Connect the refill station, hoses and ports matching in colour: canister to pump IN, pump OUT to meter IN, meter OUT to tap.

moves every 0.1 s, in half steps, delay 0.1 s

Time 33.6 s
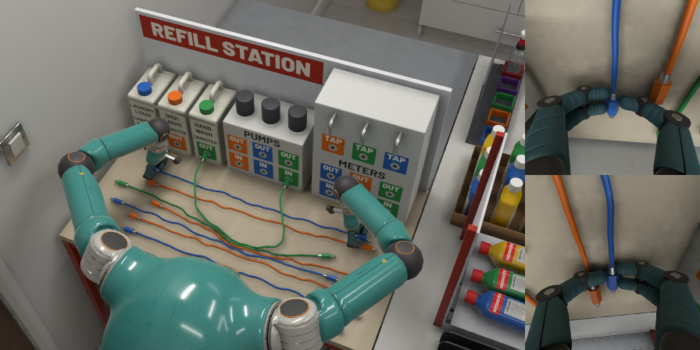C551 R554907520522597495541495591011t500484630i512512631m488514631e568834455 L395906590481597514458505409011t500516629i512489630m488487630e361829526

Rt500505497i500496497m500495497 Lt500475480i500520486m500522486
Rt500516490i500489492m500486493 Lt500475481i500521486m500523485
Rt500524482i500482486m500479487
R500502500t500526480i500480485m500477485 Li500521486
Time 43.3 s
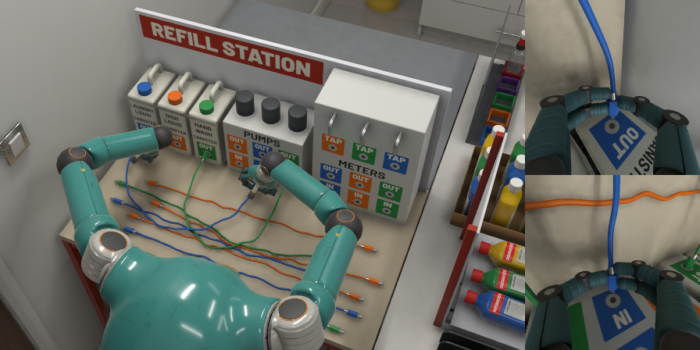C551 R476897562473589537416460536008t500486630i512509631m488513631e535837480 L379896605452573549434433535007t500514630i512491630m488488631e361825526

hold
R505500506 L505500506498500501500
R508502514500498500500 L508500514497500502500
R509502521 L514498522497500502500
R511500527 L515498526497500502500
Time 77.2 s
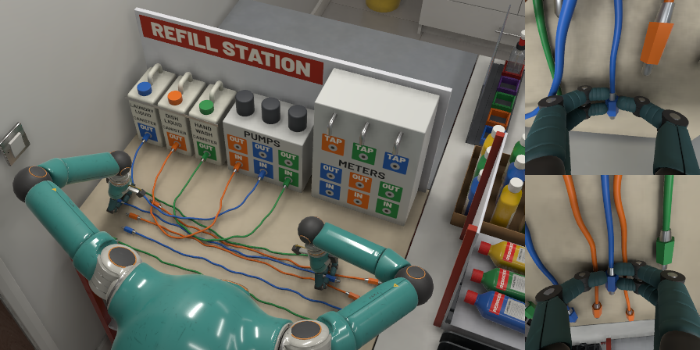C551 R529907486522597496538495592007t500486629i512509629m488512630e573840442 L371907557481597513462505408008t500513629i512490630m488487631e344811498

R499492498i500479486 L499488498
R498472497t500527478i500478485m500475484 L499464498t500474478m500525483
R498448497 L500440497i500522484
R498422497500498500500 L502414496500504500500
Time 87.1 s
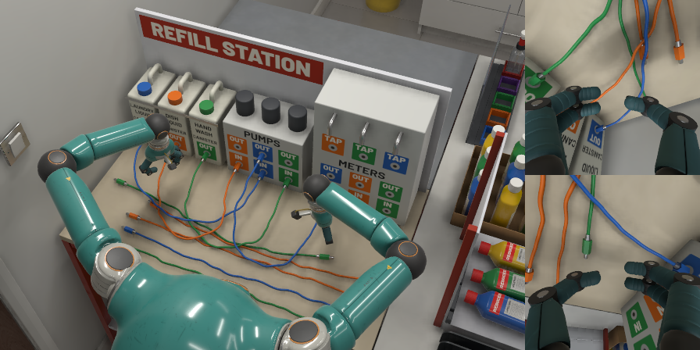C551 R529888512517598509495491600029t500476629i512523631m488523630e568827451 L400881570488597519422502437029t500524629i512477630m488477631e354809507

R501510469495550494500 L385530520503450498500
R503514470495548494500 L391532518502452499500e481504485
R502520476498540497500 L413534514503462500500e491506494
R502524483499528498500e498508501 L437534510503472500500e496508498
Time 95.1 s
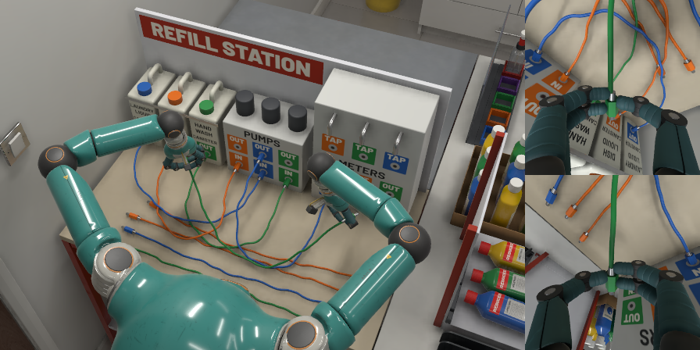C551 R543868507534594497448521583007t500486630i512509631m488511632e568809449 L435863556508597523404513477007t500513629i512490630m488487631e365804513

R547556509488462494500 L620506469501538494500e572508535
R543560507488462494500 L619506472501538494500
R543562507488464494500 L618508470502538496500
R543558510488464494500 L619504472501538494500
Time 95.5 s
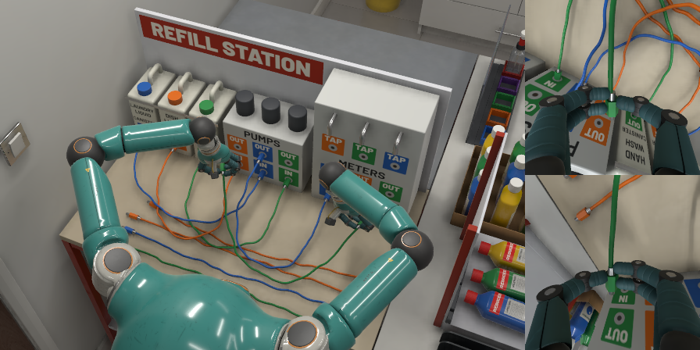C551 R553880509538593498429531563007t500486630i512509631m488511632e570815448 L461864549518597519402517505007t500513629i512490630m488487631e381807520

R541556511488466494500 L615510475499538496500
R541552517489470496500 L605514483500534497500e584516514
R537544525492476496500 L586524500502530496500e572516508
R533536530495482496500 L566534517502524496500
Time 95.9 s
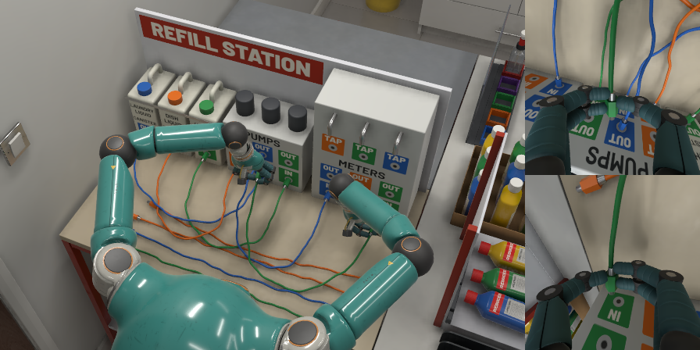C551 R563892512541591499417538542007t500486630i512509631m488511632e570820449 L485866545524596514407519531007t500513629i512490630m488487631e399810523

R527526529496486498500 L546540530500518497500
R519520525496490498500 L531540534500512497500
R515510519499494498500 L519528528500508497500
R509506511 L511518517
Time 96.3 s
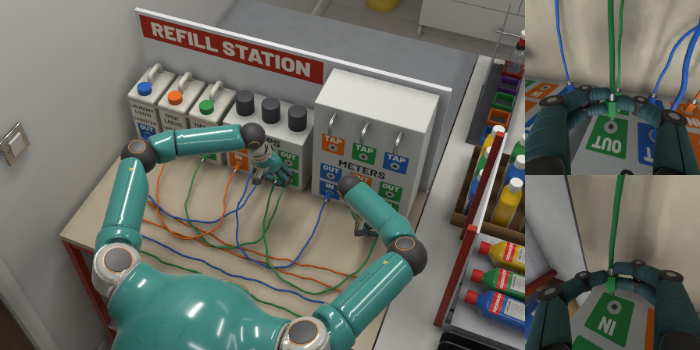C551 R568897518542591499414540532007t500486630i512509631m488511632e567824451 L495875551528595511412521543007t500513629i512490630m488487631e408817523

R505502506 L506506508502502499500
hold
hold
hold
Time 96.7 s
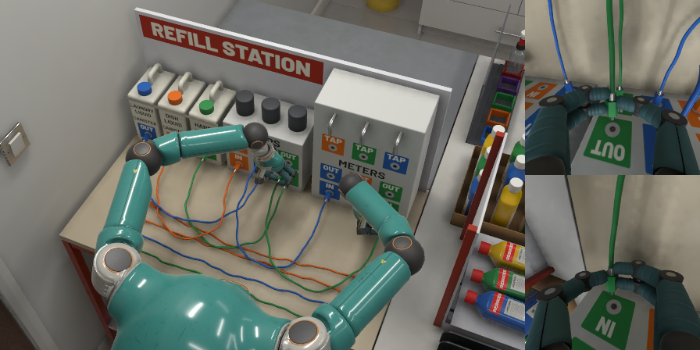C551 R569898519542591500414540532007t500486630i512509631m488511632e567824452 L496876552529595511413521544007t500513629i512490630m488487631e408817523

hold
R502498509 L502500509497500502500
R503498518 L506498518495502504500
R505496526500502500500 L511496524494502502500
R506496531 L511496527494502502500
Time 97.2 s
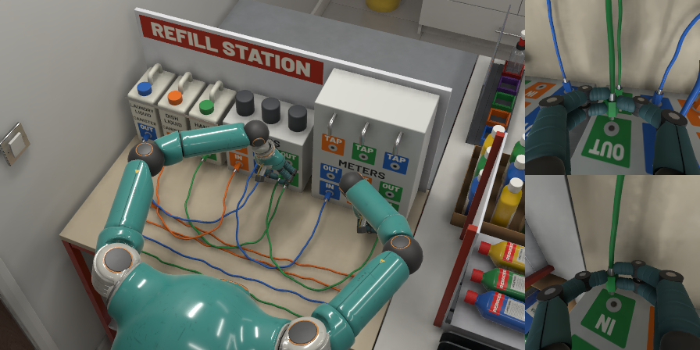C551 R569898522542591500414540532007t500486630i512509631m488511632e565825454 L497876555527596509413521544007t500513629i512490630m488487631e412818523

R507496530 L511496527497502502500
R509498526502500499500 L511498524
R509500518 L509500518
R507500512 L507500512
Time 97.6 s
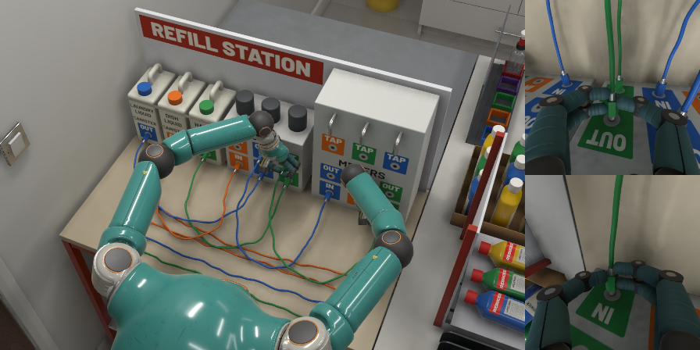C551 R571897528542591500415540533007t500486630i512509631m488511632e560826457 L499875560526596506413521545007t500513629i512490630m488487631e418819522

R506498511t500524482i500480486m500478486
Rt500526479i500478484m500476483 L504500509
Rt500528476i500477482m500474481
hold
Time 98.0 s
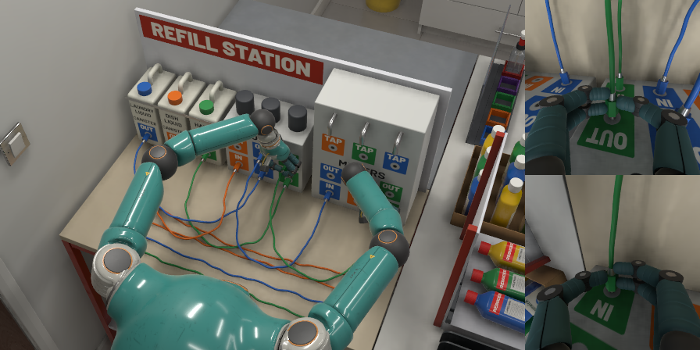C551 R571897529543591500415540533007t500486630i512509631m488512632e560826458 L499875561526596506413521545007t500513629i512490630m488487631e419819522

hold
hold
R504500505
R504500509 L504500509
R508500514 L507500515
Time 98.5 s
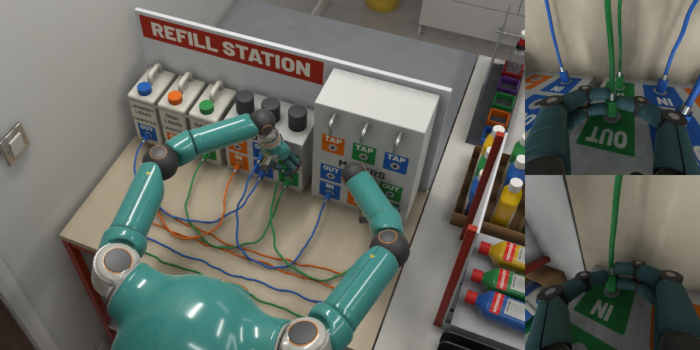C551 R571897529543590500415540533007t500486630i512509631m488512632e559826458 L500875561526596506413521545007t500513629i512490630m488487631e420819522

R509500518 L506500518
R510498520 L509500521
R510498520 L510500523
R511500521 L508500524
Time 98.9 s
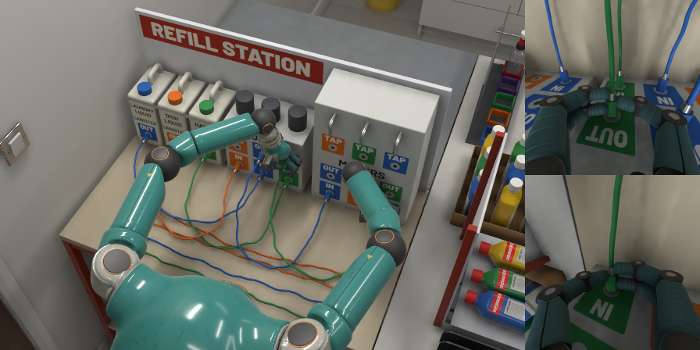C551 R572897529542591499415540533006t500486630i512509631m488512632e558827459 L500875562526596506413521545007t500513629i512490630m488487631e422820521

R513500523 L509500526
R510500520 L509500526
R511500521 L507500522
R513500523 L508500524
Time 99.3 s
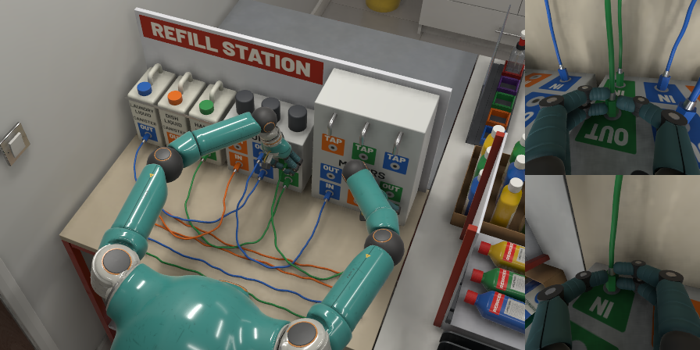C551 R572897530542591499415540533006t500486630i512509631m488512632e557827460 L500875563526596506413521545007t500513629i512490630m488487631e423820521

hold
R513500523
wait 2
R507500512 L503500518
R502500503 L499500508
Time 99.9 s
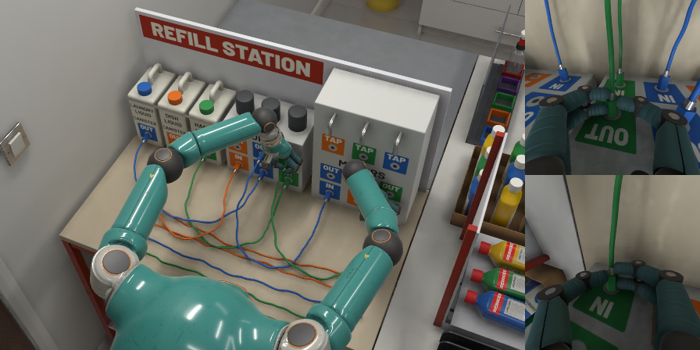C551 R572897530543591499415540533006t500486630i512509631m488512632e557827460 L500875563526596506413520545007t500513629i512490630m488487631e422820521

R500500500 L496500505
L498500504
hold
R501500502
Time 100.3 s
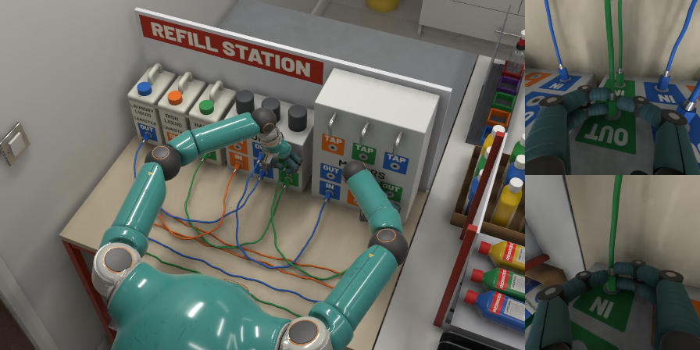C551 R572897530543590500415540533006t500486630i512509631m488512632e559827459 L500875563526596507413521545007t500513629i512490630m488487631e421820522

hold
Rt500525479i500478485m500475484
Rt500523482i500481487m500478486
R502500499t500521484i500482488m500479487 L496500501
R500500497 Lt500474478m500525484
Rt500515489i500489492m500486491 Lt500481485i500515490m500518489
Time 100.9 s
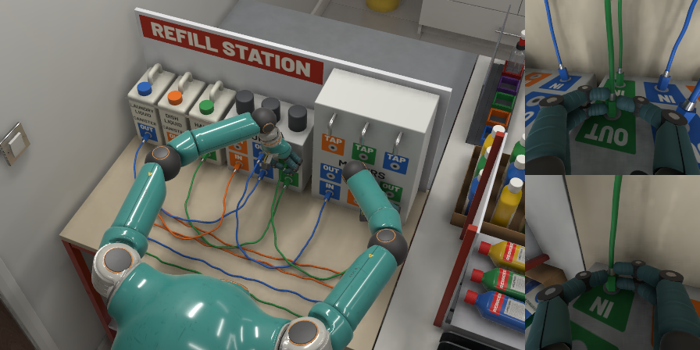C551 R572897530543590500415540533007t500486630i512509631m488512632e559827459 L500875563526596507413521545007t500513629i512490630m488487631e420820522

R500500500t500502496i500503497m500500496 Lt500497496i500500497m500503496
Rt500492499i500512499m500510498 Lt500509500i500489500m500492500
R500500500t500490500i500514500m500511499 Lt500512500i500488500m500490500
Rt500489501i500512501m500511500 L498498501t500513502i500488501m500490501
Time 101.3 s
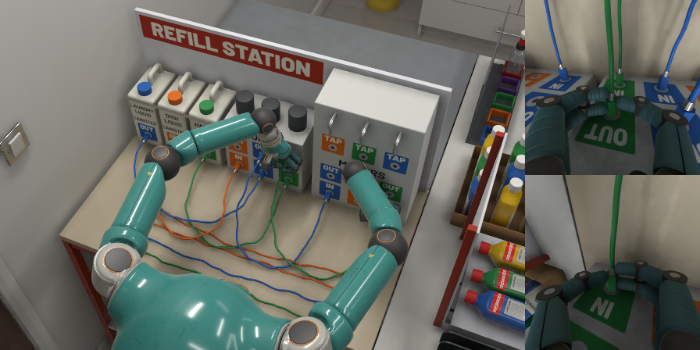C551 R572897530543590500415540533015t500483629i512515630m488516630e559827459 L500875563526596507413521545015t500516628i512485630m488484630e420820522

Rt500495500i500505500m500505500 L500498500t500506501i500494501m500495501
Rt500499500i500501500m500501500 Lt500501500i500499500m500499500
hold
R499496498 L499496498
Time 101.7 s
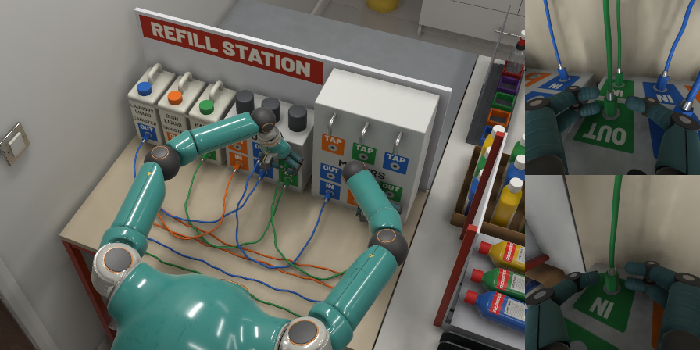C551 R572897530543590500415540533030t500476629i512523631m488523630e559827459 L500875563526596507413521545030t500525629i512477631m488477631e420820522

R496492498 L496490498
R488482494 L491480492
R479472486 L485470481
R469460473 L474460467500498500500
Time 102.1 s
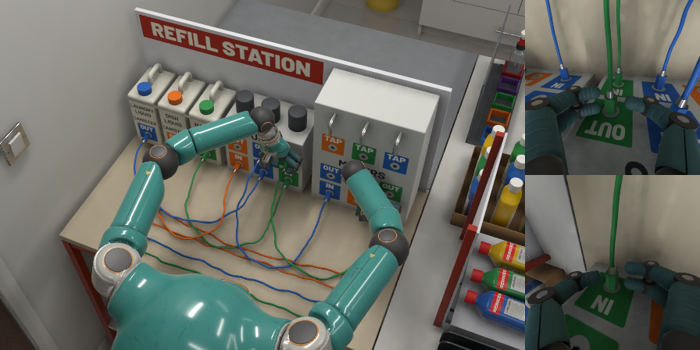C551 R570895529543590500415540533029t500476629i512523631m488523630e561824457 L499872562526596507413521545029t500524629i512477631m488477631e417817522

R461454459500502500500 L464456452
R457454444501508502500 L448460442498492501500e427468503
R458462432504514502500 L431468437498482501500e417468500
R461472419507524502500e536474462 L416476436500474503500e407470493
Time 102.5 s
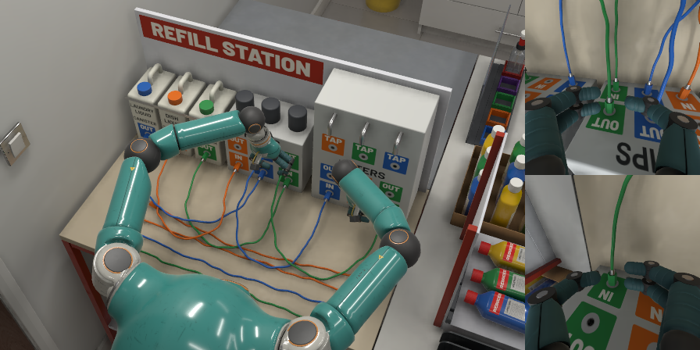C551 R562885519543590500416540537029t500476629i512523631m488523630e567818451 L489864551526596508411520540029t500524629i512477631m488477631e401811523

R466482413509536506500e537482459 L401488437498466504500e402474487
R471486409512544506500e536488455 L394490440498460504500
R474494407514548505500e535494453 L389494441496458505500
R476494405514548505500 L391496443498456507500
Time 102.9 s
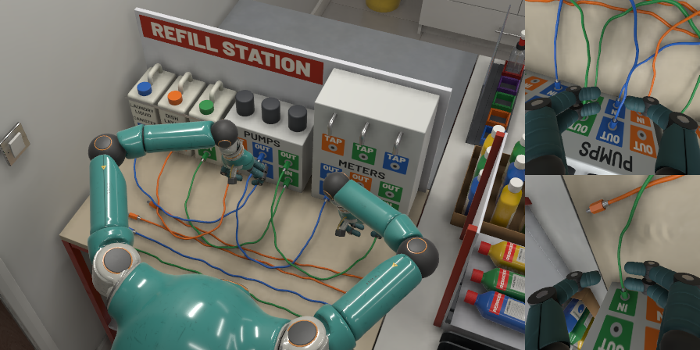C551 R555881500540591497428534561029t500476629i512523631m488523630e575815441 L467861537520597514403518516029t500524629i512477631m488477631e379805519

R474494404514548505500 L390500445498456507500
R478494411514550505500 L395506462499456506500
R483498425515550506500 L401516485499454506500
R494504446515550506500 L409530509498452507500
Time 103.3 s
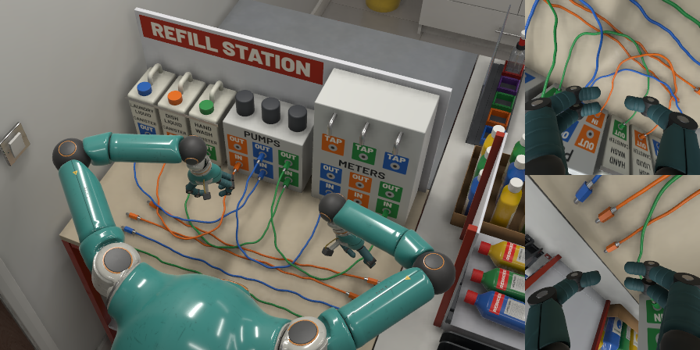C551 R550879480536593494454523586029t500476629i512523631m488523630e581814431 L444861528511598519402514483029t500524629i512477631m488477631e362802510

R505512471514548505500 L416542532498450507500
R515516493514548505500e510502480 L421550548499448506500
R521520511515548503500 L421552555500448507500
R526522518515548503500 L421552555500448507500
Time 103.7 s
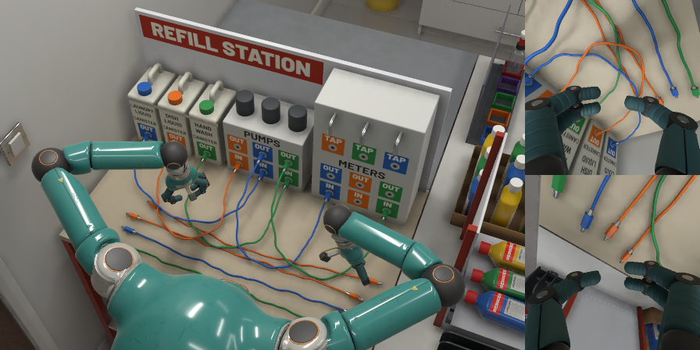C551 R550882475531595493483513598029t500476630i512523631m488523630e584815427 L428869534501598520413511452029t500524629i512477631m488477631e355804506

R527524519515548503500 L423552554500450507500
R526524521515546503500 L424552553500450507500e488508494
R525526519515544503500 L426552552502452506500
R522530516512538503500 L436550544501458504500
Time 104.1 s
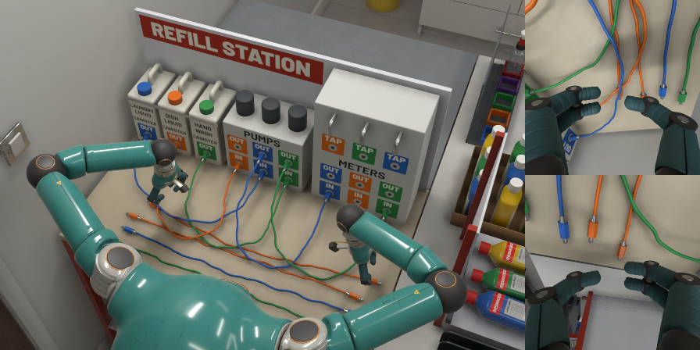C551 R556887479526596493523501597029t500476630i512523631m488523630e585819424 L409882547488598517441506420029t500524629i512477631m488477631e352808505

R517532512510528503500 L450550533501468504500
R509528508507518502500 L469542521500480503500
R505522504 L486530511501490502500
R503514500502502499500 L495516504
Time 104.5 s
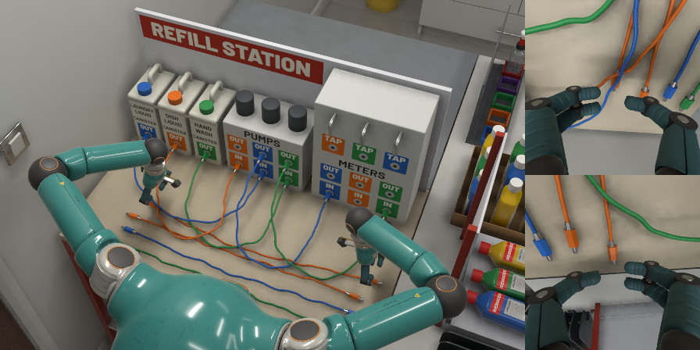C551 R559894482523597494541495591029t500476630i512523631m488523630e585822424 L399892554482597513459505409029t500524629i512477631m488477631e352811506

R500506500 L498506501
hold
hold
hold
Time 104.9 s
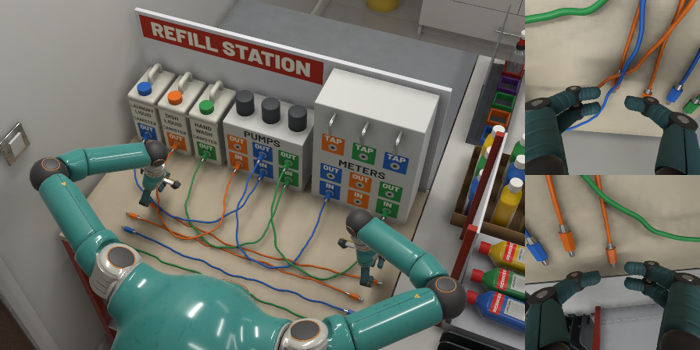C551 R560895482524597495541495591029t500476630i512523631m488523630e585822424 L399893554482597514459506409029t500524629i512477631m488477631e352812506

R498510501500498500500t500502500i500499500m500499500 L522502509500508500500t500499500i500501500m500501500
R494522502500494500500t500505498i500497499m500497499 L541504517500516500500
R494536505500490500500t500502500i500499500m500499500 L553508523500522500500
R492542506500490500500t500504498i500497499m500497499 L550512522500520500500
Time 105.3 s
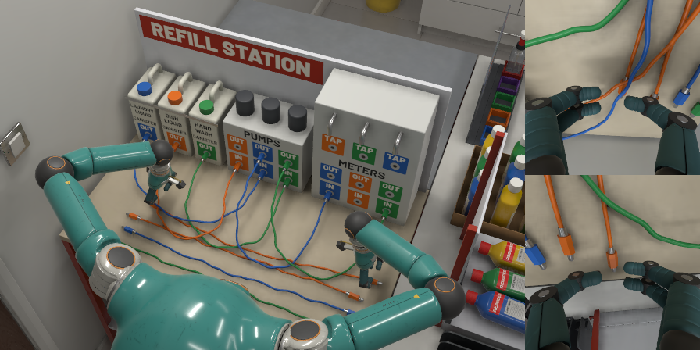C551 R559899482524597496537495593024t500479629i512521630m488521630e585825425 L406894557483597516450505413028t500523629i512478630m488478631e357814509

R494540505500494500500t500498501i500500501m500500501e496514511 L531528514500512500500
R497532502500496500500 L509540506e517516512
R498522501 L500536500e506508505
R500514500t500503500i500496500m500496500 L499522498
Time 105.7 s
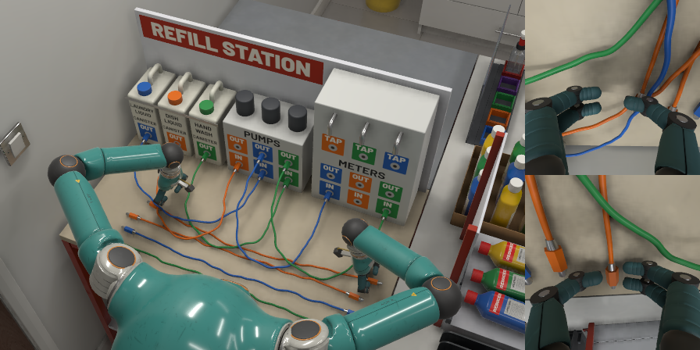C551 R558906483524597497534495594025t500478629i512521631m488521631e584828426 L410901559484597516446505416028t500523629i512478630m488478631e361817512

R502508499t500505500i500495500m500495500 L491512494
R500504500i500494500m500495500 L486504491
Rt500504500i500495500m500495500 L480500487
Ri500495500m500495500 L479500486
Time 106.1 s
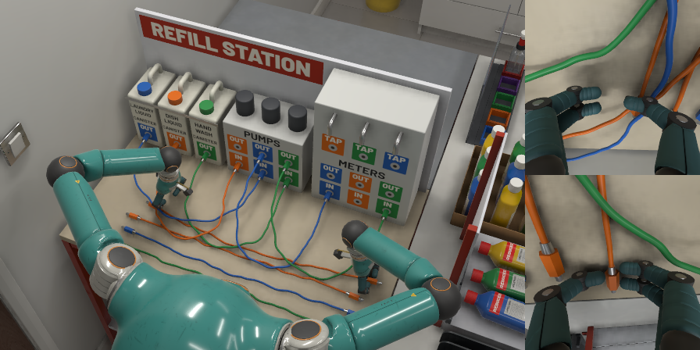C551 R558908483524597497534495594015t500483629i512515631m488516631e584828426 L407903557484597517446505416028t500523629i512478630m488478631e359817511

Rt500503500i500495500m500495500 L480500487
Rt500498500i500495500m500500499 L482500486
Ri500495500m500501499 L480504487
Rt500505497i500497498m500495497 L480508487t500500501
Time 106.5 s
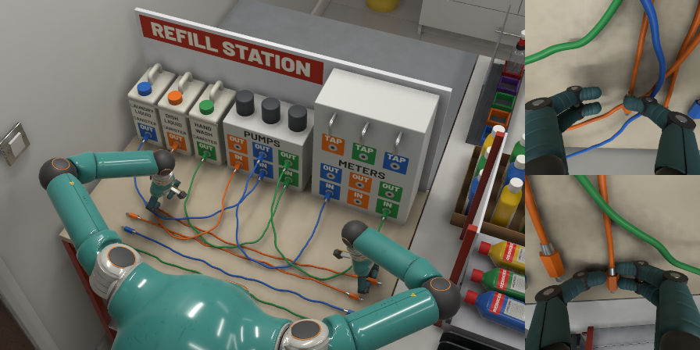C551 R558907483524597497534495594012t500482630i512511631m488514630e584828426 L403903555484597517446506416026t500521628i512478630m488478631e355816509

Rt500517490i500490493m500486493 L483514488
Rt500524483i500484488m500480488 L484520489t500503502
Rt500523484i500482488m500480488 L484520489t500506504
Rt500524482i500480486m500478486 L484518489t500503505i500504500m500504500
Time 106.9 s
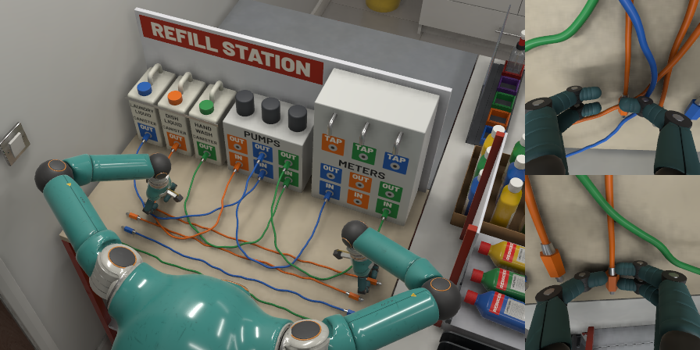C551 R558908483524597497534495594008t500486628i512510630m488513630e584828427 L401904553484597517446506416021t500516625i512478630m488478631e354816508

Rt500525481i500479486m500476485 L487518493t500502505i500505500m500505500
L490520493t500502506i500505500m500505500
Rt500525480i500478485 Li500505500m500505500
Lt500504506i500505500m500506499
